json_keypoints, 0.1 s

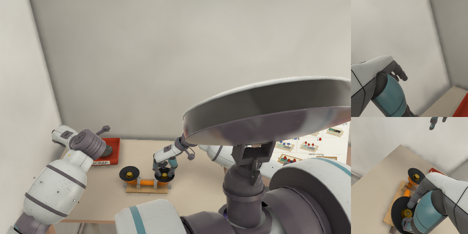R 633 -23 96, -1 -1 -100, 40 92 -1, 14, tips 21 34 153, 23 82 155, 9 54 93. L 737 362 280, 49 12 -87, -59 -68 -43, 72, tips 21 5 153, 21 -121 154, 9 -55 93. Base. Camera -144 243 980, 77 -30 -57, -34 -94 4
{"right": {"points": [634.3, -21.9, 216.0, 626.3, -38.6, 96.2, 639.7, -7.8, 95.8], "thumb": [21.1, 34.0, 152.9], "index": [22.9, 81.8, 154.7], "middle": [8.8, 54.3, 92.7]}, "left": {"points": [679.0, 347.4, 383.9, 710.1, 329.9, 260.3, 764.9, 393.1, 299.8], "thumb": [21.1, 5.0, 153.3], "index": [20.7, -121.0, 154.4], "middle": [8.9, -54.7, 93.0]}, "base": [0.0, 0.0, 0.000]}

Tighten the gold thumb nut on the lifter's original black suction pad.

{"right": {"points": [634.4, -21.8, 216.0, 626.8, -38.0, 96.3, 639.6, -8.5, 95.8], "thumb": [21.1, 35.9, 152.9], "index": [22.9, 79.9, 154.8], "middle": [8.8, 54.3, 92.9]}, "left": {"points": [678.8, 347.4, 384.2, 710.0, 329.9, 260.7, 764.8, 393.1, 300.2], "thumb": [21.1, 5.1, 153.2], "middle": [8.9, -54.7, 93.1]}, "base": [0.0, -0.1, 0.000]}
